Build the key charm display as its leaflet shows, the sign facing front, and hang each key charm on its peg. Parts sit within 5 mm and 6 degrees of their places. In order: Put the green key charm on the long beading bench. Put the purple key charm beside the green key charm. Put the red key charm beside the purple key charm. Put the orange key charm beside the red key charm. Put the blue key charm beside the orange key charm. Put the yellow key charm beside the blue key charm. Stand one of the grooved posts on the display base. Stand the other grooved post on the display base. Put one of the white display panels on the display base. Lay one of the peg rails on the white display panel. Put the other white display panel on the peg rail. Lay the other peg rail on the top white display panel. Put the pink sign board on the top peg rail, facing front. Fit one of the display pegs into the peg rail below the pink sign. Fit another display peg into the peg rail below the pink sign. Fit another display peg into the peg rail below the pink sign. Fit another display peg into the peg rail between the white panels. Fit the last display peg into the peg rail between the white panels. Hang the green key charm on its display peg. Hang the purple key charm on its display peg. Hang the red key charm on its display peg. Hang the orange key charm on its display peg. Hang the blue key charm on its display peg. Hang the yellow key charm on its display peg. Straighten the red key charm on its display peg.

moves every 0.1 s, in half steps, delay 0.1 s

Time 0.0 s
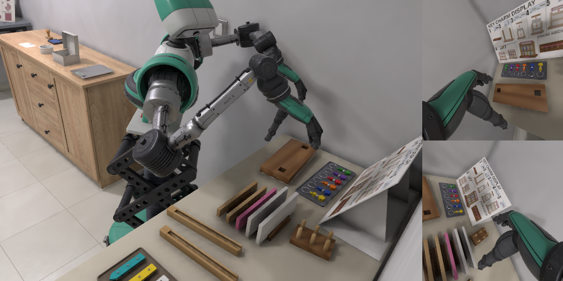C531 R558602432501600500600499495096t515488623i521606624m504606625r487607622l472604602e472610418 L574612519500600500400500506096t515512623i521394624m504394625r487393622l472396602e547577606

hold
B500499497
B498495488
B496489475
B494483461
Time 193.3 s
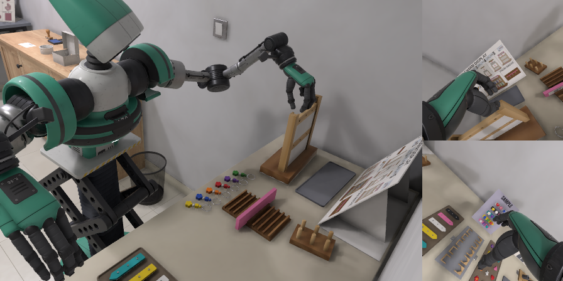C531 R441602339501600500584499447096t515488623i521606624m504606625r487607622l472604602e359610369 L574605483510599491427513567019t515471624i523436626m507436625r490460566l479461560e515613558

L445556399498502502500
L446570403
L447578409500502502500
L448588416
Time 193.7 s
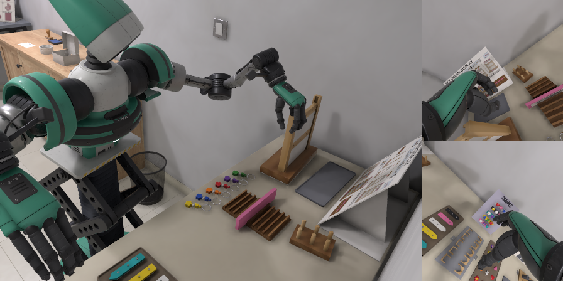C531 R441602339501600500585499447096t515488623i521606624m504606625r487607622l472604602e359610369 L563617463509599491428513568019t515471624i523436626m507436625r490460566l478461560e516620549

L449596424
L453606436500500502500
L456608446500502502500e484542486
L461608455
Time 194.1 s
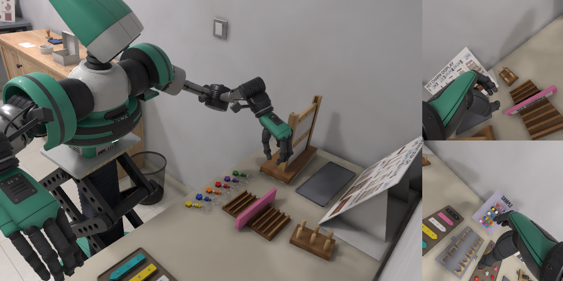C531 R441602339501600500585499447096t515488623i521606624m504606625r487607622l472604602e359610369 L553637448507599491428511568019t515471624i523436626m507436625r490460566l478461560e514629544

L467600464
L474584475
L484566484
L493544491
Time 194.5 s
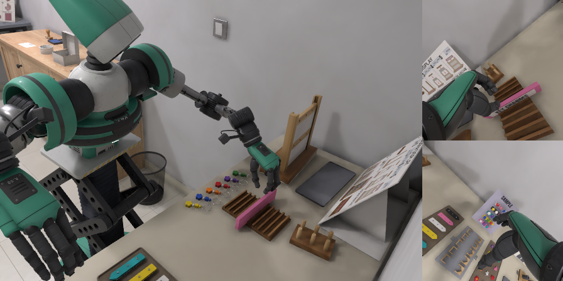C531 R441602339501600500585499447096t515488623i521606624m504606625r487607622l472604602e359610369 L547655441507599491428511569019t515471624i523436626m507436625r490460566l478461560e510636543

L498526498
hold
hold
L500498500
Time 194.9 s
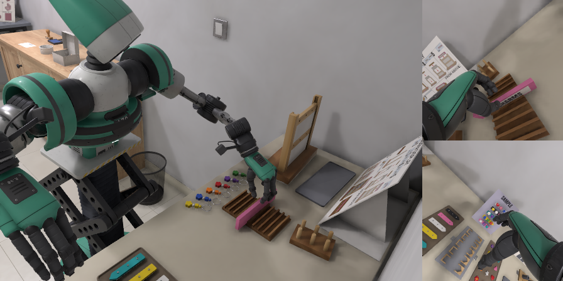C531 R441602339501600500585499447096t515488623i521606624m504606625r487607622l472604602e359610369 L546660440507599491428511569019t515471624i523436626m507436625r490460566l478461560e509637543

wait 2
L500506500
L500514500502500502500
L500526500
L500532500
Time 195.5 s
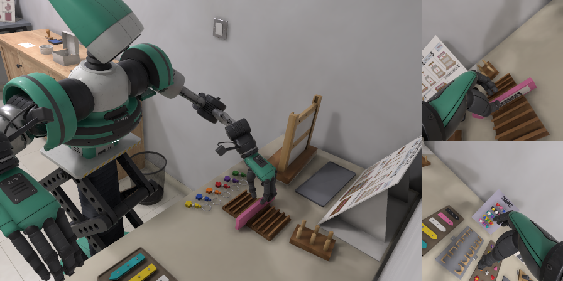C531 R441602339501600500585499447096t515488623i521606624m504606625r487607622l472604602e359610369 L546662440506599492428510569019t515471624i523436626m507436625r490460566l478461560e509638543

L498530500
L498518500
hold
L500502500
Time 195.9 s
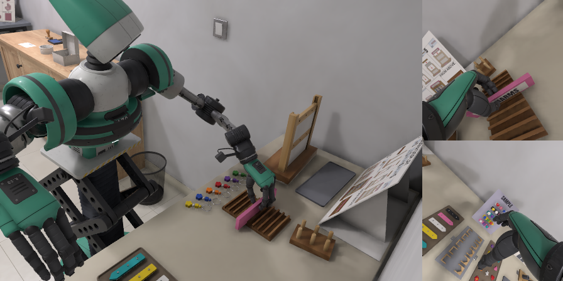C531 R441602339501600500585499447096t515488623i521606624m504606625r487607622l472604602e359610369 L546667440506599492428510569019t515471624i523436626m507436625r490460566l478461560e507639543

hold
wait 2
Lt500495500i500506500m500504501
hold
Lt500495500i500507499m500505500
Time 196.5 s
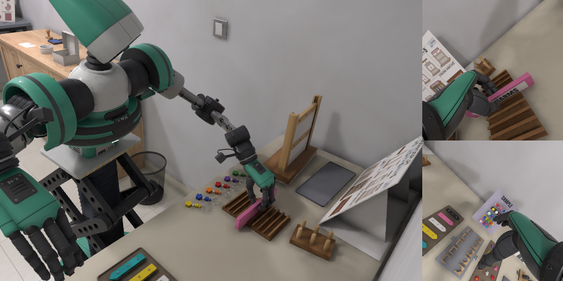C531 R441602339501600500585499447096t515488623i521606624m504606625r487607622l472604602e359610369 L546667440506599492428510569013t515467624i523440626m507439626r490460566l478461560e507639543

Lt500495500m500505500
Lt501488496i499507497m499506497r500500498l500500499
Lt503475489i498513495m499511494r500500497l501500497
Lt504470486i497515494m499513492
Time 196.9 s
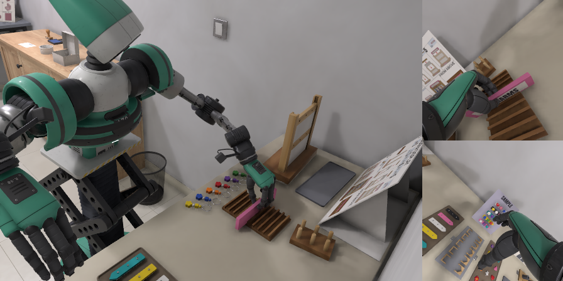C531 R441602339501600500585499447096t515488623i521606624m504606625r487607622l472604602e359610369 L546667440506599492428510569007t515465624i524443625m506442625r490460565l478461558e507639543

Lt503473488m499512494r500500497l501499497
L500496500t503472487i497516494m499514493r500500497l501499497
L500490500t503473488m499513494
L500480500t503474488i498515494r500500497l500500498
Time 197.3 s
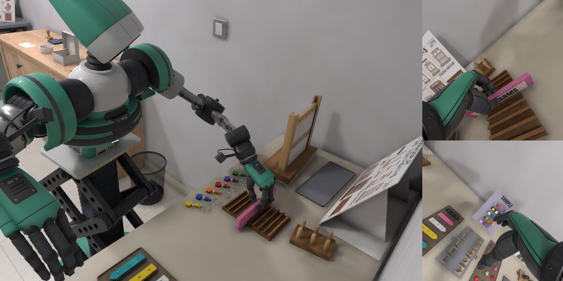C531 R441602339501600500585499447096t515488623i521606624m504606625r487607622l472604602e359610369 L546667440506599492428510569006t515464624i523443625m506443625r490460561l479460555e508639543

L500472500t503476489i498514494m499512494l500500498
L500472500t503478491i498512495m500510495r500499497l500500498
L500476500t503479492i498511496r500499497l500499498
L500484500t503479492m500509496
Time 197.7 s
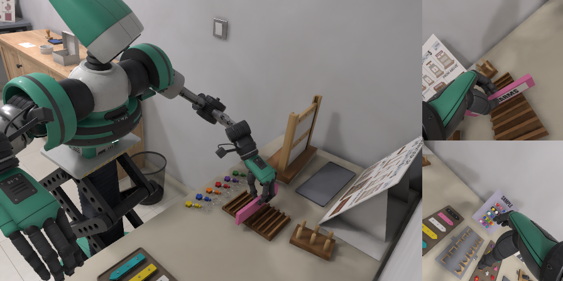C531 R441602339501600500585499447096t515488623i521606624m504606625r487607622l472604602e359610369 L546662440506599492428510569006t515464624i524443625m506443625r490459558l479460552e509638543

Lt502480492r500499498
Lt502481493i497510496l500499499
Lm499508496r499499499
Li498510496r499499499
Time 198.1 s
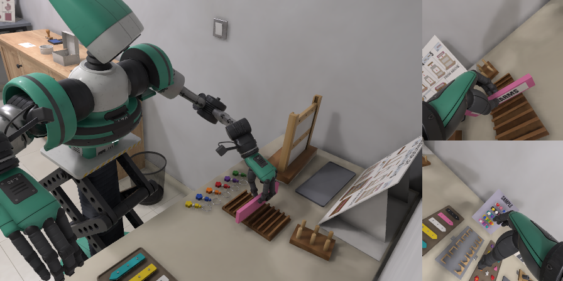C531 R441602339501600500585499447096t515488623i521606624m504606625r487607622l472604602e359610369 L546661440506599492428510569007t515465624i523443625m506443625r490458556l478459551e509638542

L500498500
L505492503502500500500t503479492m500509496
L511482509i498511496r500499500
L523466519504500497500
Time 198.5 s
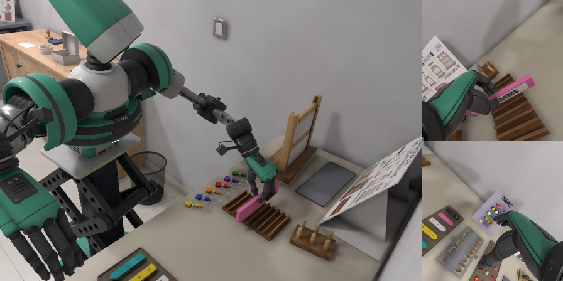C531 R441602339501600500585499447096t515488623i521606624m504606625r487607622l472604602e359610369 L547659441506600493428510569007t515465624i524443625m506443625r490457556l478458551e509637542

L532452528506500497500
L545436536508498497500e522462511
L556422543507498495500
L561414548507498495500
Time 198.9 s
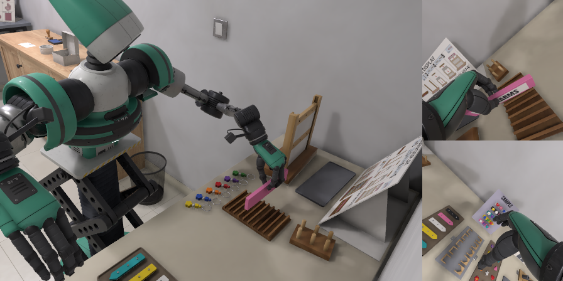C531 R441602339501600500585499447096t515488623i521606624m504606625r487607622l472604602e359610369 L556647448509600497428509569007t515465624i524444625m506443625r490457556l478458551e513630544

L560414552508498497500
L562414556508498497500t503480493i498510496
L561414558508498497500
L559416562506498497500
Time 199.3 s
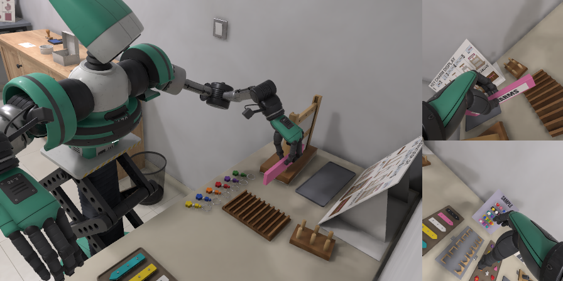C531 R441602339501600500585499447096t515488623i521606624m504606625r487607622l472604602e359610369 L568630459511599503427507568007t515465624i524444625m506443625r490457556l478458551e517622546

L560418564506496499500t503481493m499508496
L556422569504496499500
L553424573502496500500t503482493i497509496
L550428580500496502500m500508496
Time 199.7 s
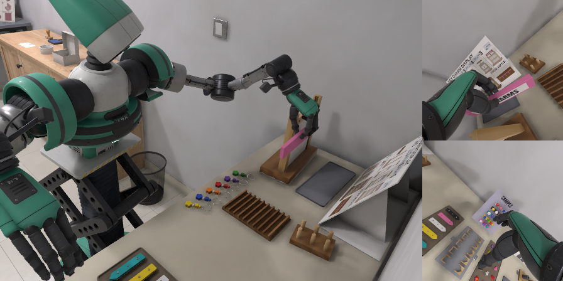C531 R441602339501600500585499447096t515488623i521606624m504606625r487607622l472604602e359610369 L580615473512599505426505567007t515465624i524443625m506443625r490457556l478458551e519614547

L546430584498496502500
L541434593496496503500t503478492i498512496m500509496
L536442600494496503500t503476490i498513495m499510495
L531450605491496505500
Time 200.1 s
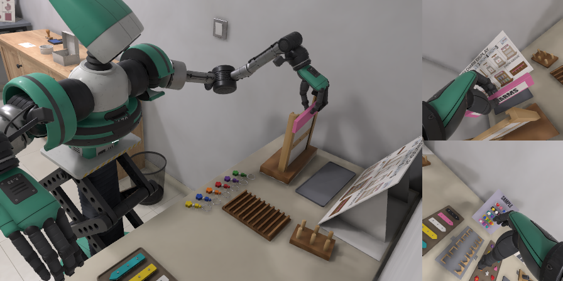C531 R441602339501600500585499447096t515488623i521606624m504606625r487607622l472604602e359610369 L589601491510599503424505565006t515464624i523443625m506443625r490457556l478458551e519607552

L525462604489496506500
L519480592488498504500t503478491
L513496575490498501500e480494543
L507508550
